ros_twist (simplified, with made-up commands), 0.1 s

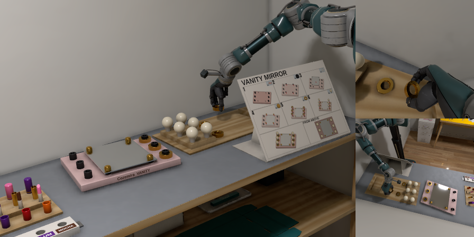R 85 -733 82, 0 0 -100, -29 -96 0, 41, tips 15 17 124, 24 73 126, 6 74 125, -10 40 60, -21 40 54. Base. Camera 1253 727 677, -52 -79 -32, -82 57 -7

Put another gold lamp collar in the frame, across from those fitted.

twist: {linear: {x: 0.005, y: 0.006, z: 0.117}, angular: {x: 0.00, y: 0.00, z: 0.00}}
gripper: {position: 0.026}
thumb: {thumb_x: 0.000, thumb_y: 0.000, thumb_z: 0.000}
index: {index_x: 0.000, index_y: 0.000, index_z: 0.000}
middle: {middle_x: 0.000, middle_y: 0.000, middle_z: 0.000}
ring: {ring_x: 0.000, ring_y: 0.000, ring_z: 0.000}
little: {little_x: 0.000, little_y: 0.000, little_z: 0.000}
cmd_vel: {linear: {x: 0.000, y: 0.000}, angular: {z: 0.00}}
